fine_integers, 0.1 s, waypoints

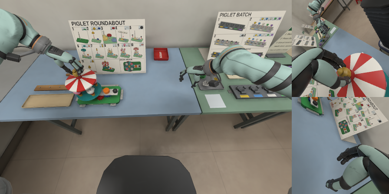R 514 -196 122, 0 0 -100, 70 71 0, 51, tips 13 8 105, 20 71 105, 5 71 106. L 504 319 190, 0 0 -100, -2 100 0, 20, tips 13 -23 104, 20 -56 105, 5 -55 105. Base. Head 1 46. Camera 172 3 515, 54 1 -84, 2 -100 0
51364,-19578,12178,-11881,-29042,58,5051,1290,786,10458,2030,7068,10532,536,7124,10567,50440,31853,19007,240,-31406,49,2006,1273,-2263,10445,1999,-5550,10478,512,-5508,10497,0,0,0,166,8032

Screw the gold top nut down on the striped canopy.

51328,-19603,12171,-11708,-29108,-60,5119,1229,755,10456,2025,7033,10527,533,7143,10570,50369,31826,18980,937,-31386,-72,622,1276,-2393,10447,1978,-5546,10481,514,-5504,10506,1,-3,1,209,7941
